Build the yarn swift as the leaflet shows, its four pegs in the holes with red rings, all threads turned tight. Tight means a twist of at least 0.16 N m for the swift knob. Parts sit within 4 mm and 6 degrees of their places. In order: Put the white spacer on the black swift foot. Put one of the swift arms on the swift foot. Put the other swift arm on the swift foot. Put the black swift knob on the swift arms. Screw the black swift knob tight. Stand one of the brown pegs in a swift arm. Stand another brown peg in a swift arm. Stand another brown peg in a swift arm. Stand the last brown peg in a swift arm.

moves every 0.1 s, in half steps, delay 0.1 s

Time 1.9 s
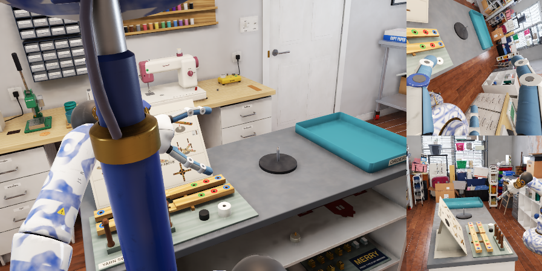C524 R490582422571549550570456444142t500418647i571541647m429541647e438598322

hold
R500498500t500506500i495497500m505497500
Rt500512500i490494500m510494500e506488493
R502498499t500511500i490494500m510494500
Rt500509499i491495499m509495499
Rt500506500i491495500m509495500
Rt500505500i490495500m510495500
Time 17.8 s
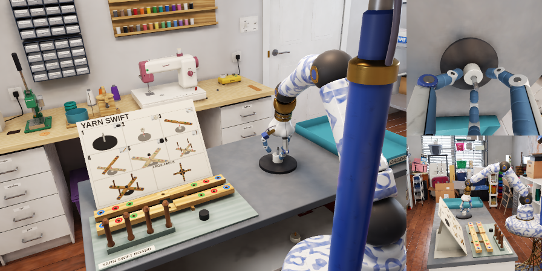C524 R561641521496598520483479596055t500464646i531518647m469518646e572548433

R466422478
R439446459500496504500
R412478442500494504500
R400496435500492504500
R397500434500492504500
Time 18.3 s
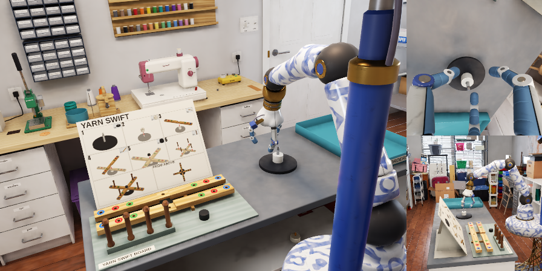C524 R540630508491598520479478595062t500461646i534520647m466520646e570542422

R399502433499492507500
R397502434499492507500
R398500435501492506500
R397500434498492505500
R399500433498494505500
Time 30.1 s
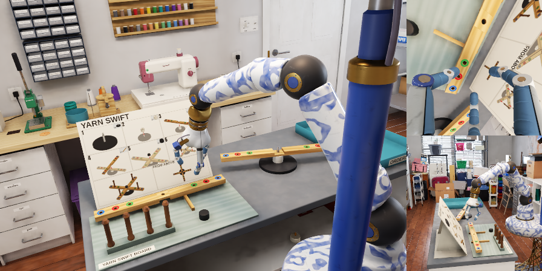C524 R476631483478596517468476592062t500461646i534520646m466519646e549548420

R427516466505494507500
R462524482504496505500
R486518493
hold
hold
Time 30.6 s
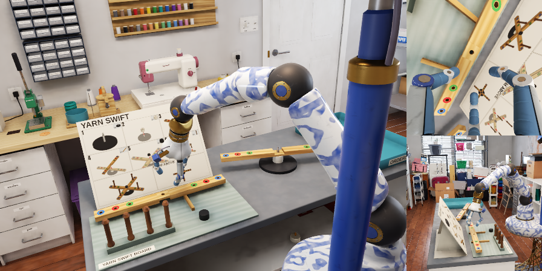C524 R465635478475595519466473590062t500461646i534520646m466519646e544551419

hold
hold
R500506500497500493500e482510499
R498512501494500485500e469524505
R494518502490502478500e459536516
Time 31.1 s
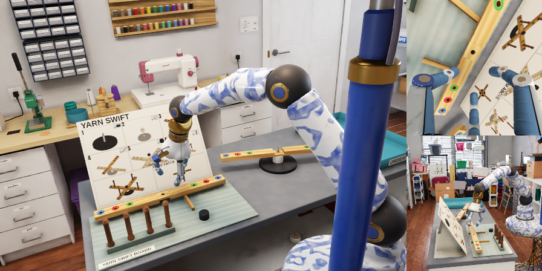C524 R465637478479596517465477591062t500461646i534520646m466519646e541553420

R497520503490502472500e453548523
R497522503489502470500
R498524501490502472500
R498530501491502474500
R497536499490502478500
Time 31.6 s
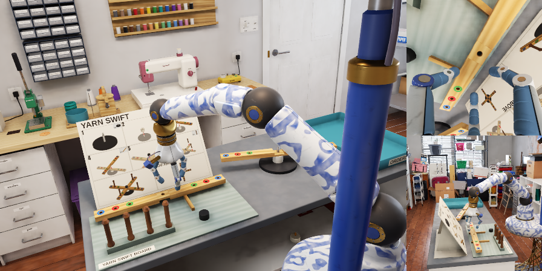C524 R465643478505600507463495593062t500461646i534520646m466519646e528568426

R498540501494500485500
R500538500
R500524500
hold
hold
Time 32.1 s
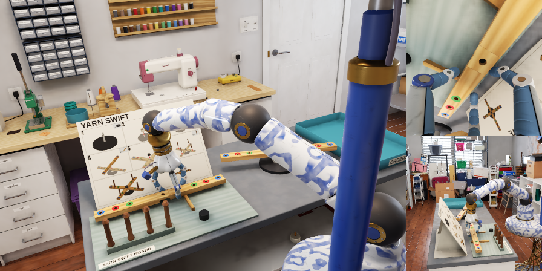C524 R465651478511599504463500593062t500461646i534520646m466519646e523575428

hold
R502500499i499500500m501500500
Rt500505499i492496498m507496498
Rt500501500i498499500m502499500
R501500502t500506501i495497501m505497501
Rt500510501i493496501m508496501
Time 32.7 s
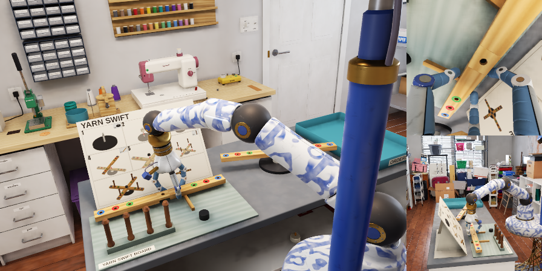C524 R465651478511599504463500593055t500463646i531518646m469517646e524575428

R500500500500502500500t500511500i490494500m510495500
Rt500504498i495497498m505497498
Rt500512495i486491493m514490493
Rt500521490i477484486m523483486
R500494500t500525489i477483486m523483486
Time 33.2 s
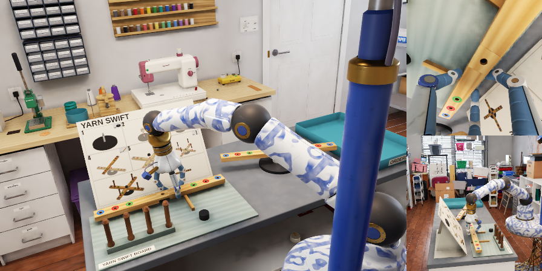C524 R465651478511599504464500593039t500468646i521515645m479515645e524575428

R503474501495500509500t500529488i482483489m518482489
R506448504489498516500t500529487i490483493m510482493
R523422514485492522500t500527489i494482494m506481494
R544412527483484525500m504480494
R576434545486472517500t500528488i496481493m503480493
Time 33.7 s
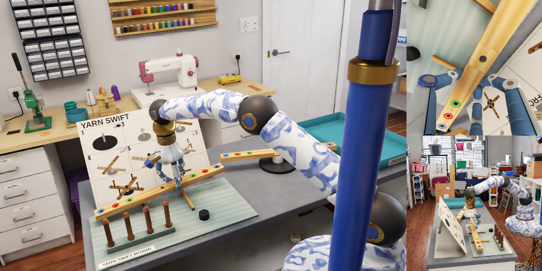C524 R468639480499600497460503591027t500468646i510513642m490513641e534566431

R601466563492460508500i497481494m502480494
R609488570497454503500i498480494m502480494
R612494571498454501500i499480494m501479494
R612498571497454499500i500480494m500479494
R612498571499454498500t500529487i501480494m499479495
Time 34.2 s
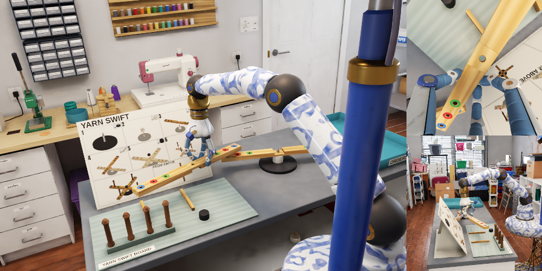C524 R498632499497599490426504567027t500467647i510512642m490512641e550561440

R611496570500454500500i501480495m498478495
R611496570500454500500t500530487i502479495m497478495
R611498570500454500500
R610498568499454498500
R612496567499454498500
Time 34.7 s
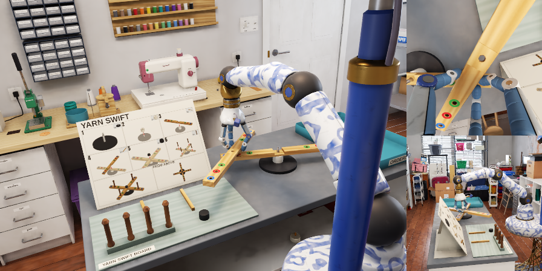C524 R525632516500599490406504534027t500466647i510511642m489512642e562565450

R611498565500454500500
R609498560500454500500i503480495m497479496
R598500551500458500500
R569510538499470498500
R540518522499482498500
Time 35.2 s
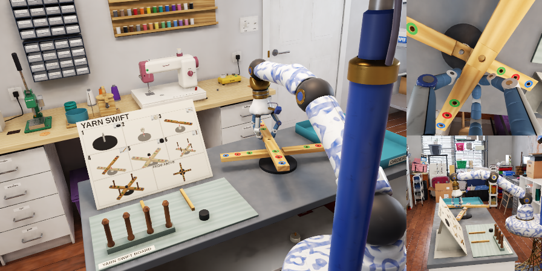C524 R555632532504599491400504493027t500466647i511511642m489512642e572574459

R517514510
R505504502500496500500
hold
Rt500531486
R499500498
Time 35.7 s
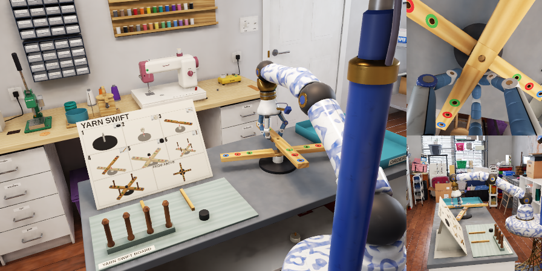C524 R557634533505599491401504488027t500466647i511511642m489512642e573575460

R501500497502504499500
R501502497504506500500
R504502498507504501500
R504502498505504502500
R504502498504506500500
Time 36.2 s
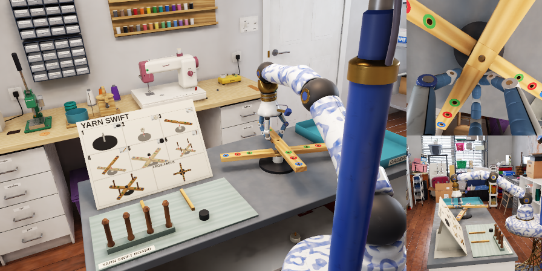C524 R558635533504600495400503493027t500466647i511511642m489511642e574571457

R502504499504506500500
R502506499504504500500i504480496m496480496
R501510497504502500500
R501516497
R500520500
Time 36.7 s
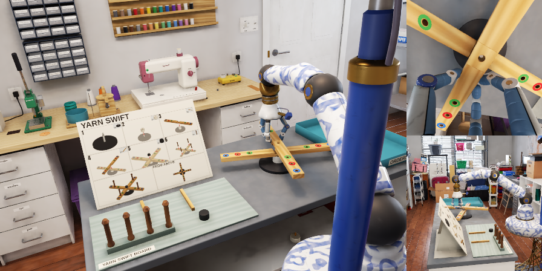C524 R558639533504600499400504495028t500466647i511511643m489512642e575567455

R500522500
R500524500
R500522500
R500520500
R500514500
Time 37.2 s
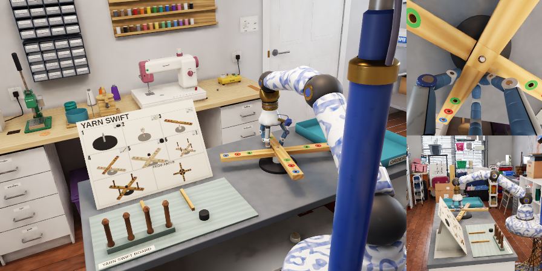C524 R558644533504600498400504495028t500466647i511511642m488511643e575569456

hold
hold
hold
R502502504501500502500t500517494i501491498m499490498
R502502506t500499500i501500500m501500500
R503502507501498502500m499500500
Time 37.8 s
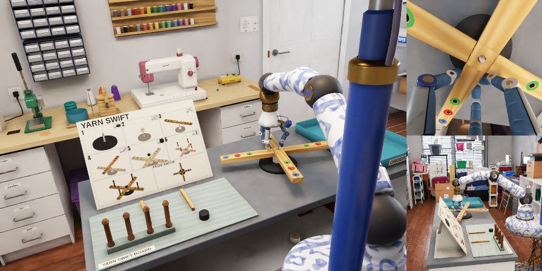C524 R558645533503600498400503496028t500465647i512511643m489511643e575569456

R503502512501498502500t500499500i502501500m498501500
R502502514503498503500t500499500m496501501
R502502514t500498500i502501500m496501501
R502500514501498502500t500492499i515506502m484506502
R500500515t500489500i524510503m480508503
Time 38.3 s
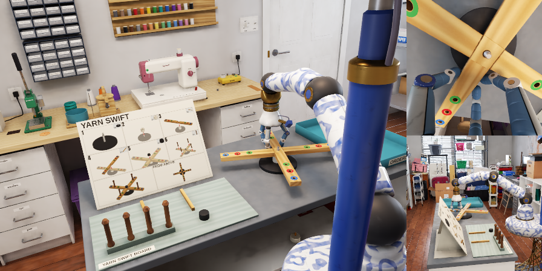C524 R558645536501600500400501494036t500461647i515513643m486513643e576572458

R500496515t500493500i521508503m482507503
R499494513501500502500t500499500i512504501m488504501
R498492512t500503500i504501501m494502501
R500486509t500504500
R500478504t500504500
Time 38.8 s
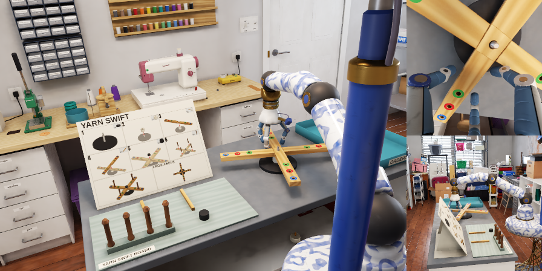C524 R558643540500600500400500494069t500456647i537522647m465521647e575576460

R501468502m499500500
R498456501
R493448494502500499500t500503500i498498500m502498500
R478444468504498500500i496497499m504497499
R458446438505496502500t500510498i487492497m513492497
